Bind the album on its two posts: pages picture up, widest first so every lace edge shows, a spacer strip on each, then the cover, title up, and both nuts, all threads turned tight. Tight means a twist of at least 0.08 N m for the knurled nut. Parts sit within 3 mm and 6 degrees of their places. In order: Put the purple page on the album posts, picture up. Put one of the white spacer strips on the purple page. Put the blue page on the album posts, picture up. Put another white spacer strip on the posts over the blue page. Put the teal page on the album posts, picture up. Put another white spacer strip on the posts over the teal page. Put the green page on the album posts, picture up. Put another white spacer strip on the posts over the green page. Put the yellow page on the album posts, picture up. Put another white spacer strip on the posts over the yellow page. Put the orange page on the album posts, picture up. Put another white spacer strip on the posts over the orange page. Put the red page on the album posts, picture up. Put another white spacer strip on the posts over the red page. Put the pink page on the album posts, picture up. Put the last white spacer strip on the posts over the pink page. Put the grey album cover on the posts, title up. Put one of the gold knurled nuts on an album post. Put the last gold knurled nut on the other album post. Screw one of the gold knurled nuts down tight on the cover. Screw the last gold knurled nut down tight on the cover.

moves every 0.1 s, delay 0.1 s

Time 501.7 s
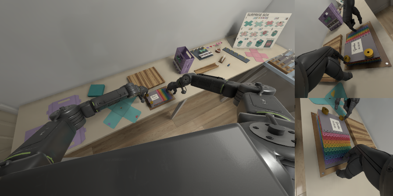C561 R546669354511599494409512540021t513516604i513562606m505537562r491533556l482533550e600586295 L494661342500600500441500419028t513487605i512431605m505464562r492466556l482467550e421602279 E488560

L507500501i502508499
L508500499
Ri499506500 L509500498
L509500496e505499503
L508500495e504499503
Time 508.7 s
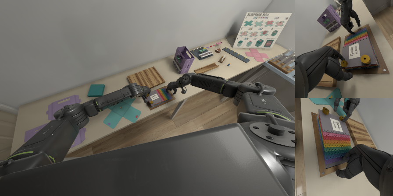C561 R546668354511599494409512540021t513516604i513563606m505537562r491533556l482533550e600586295 L499661341500600500441500419027t513487605i513431605m505464562r492466556l482467550e424602280 E488560

L499500492i500507500
L497500492i500507500
L497500492i500507499
L495500493
L493500494
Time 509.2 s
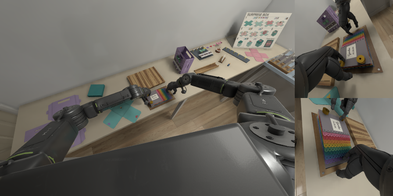C561 R546668354511599494409512540021t513516604i513563606m505537562r491533556l482533550e600586296 L499661338500600500441500419026t513487605i513435606m505464562r492466556l482467550e423603279 E488560

L492500496i499502500
L492500497i499500500
L493500499i499497501
L492500500i499496500
L492499502i499495500
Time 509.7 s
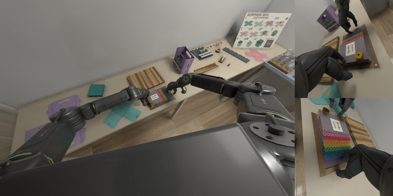C561 R546668354511599494409512540021t513516604i513563606m505537562r491533556l482533550e600586296 L497661336500600500441500419023t513487605i513439605m505464562r492466556l482467550e420603278 E488560

Ri500504500 L492500503i499495500
L494500505i499494500
L495500506
L496500507i499494500
L497500507i499492501
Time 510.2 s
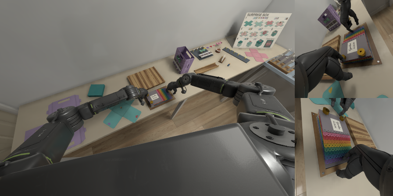C561 R546668354511599494409513540021t513516604i512563605m505537562r491533556l482533550e600586296 L494661338500600500441500419024t513487605i513438605m505464562r492466556l482467550e419603278 E488560

L500500508
L502500508i499490501
R501505498 L504500507i499490500
L506500506i499488500
L508500505
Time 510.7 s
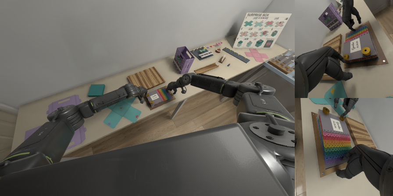C561 R547669354512599494409513540021t513516604i512562605m505537562r491533556l482533550e600586296 L493661341500600500441500419024t513487605i512438605m505464562r492466556l482467550e420602279 E488560

Ri500505501 L509500503i500490500
L509499502i501495500
L508499501i502499500e507497505
L507499499i501506500
R500504498 L506500498i501507500
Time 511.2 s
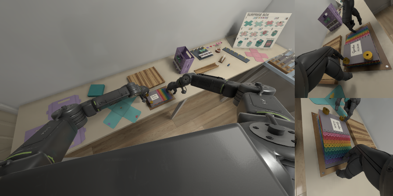C561 R546668354511599495409512540022t513516604i512563605m505537562r491533556l482533550e600586296 L496661342500600500441500419030t513487605i512426605m505464562r492466556l482467550e423602280 E488560

L506500497i500507500
Ri500504501 L506500495i501507500
L505500493
L503500492i501506500
L502500492i500506500
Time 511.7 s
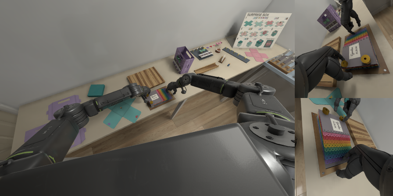C561 R546669354511599494409512540021t513516604i513563605m505537562r491533556l482533550e600586295 L499661341500600500441500419027t513487605i513431605m505464562r492466556l482467550e424602281 E488560

L499499492i500507500
L498499492
L496500492i500507499
L495500493i500507499
L493500494
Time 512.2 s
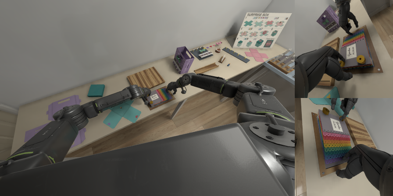C561 R546669354511599494409512540022t513516604i512563605m505537562r491533556l482533550e600586295 L499661338500600500441500419026t513487605i513434606m505464562r492466556l482467550e423603279 E488560

L492500496
L492500497
L492500498i499500500
Ri501503501 L492500500i499499500
L492500502i499498500
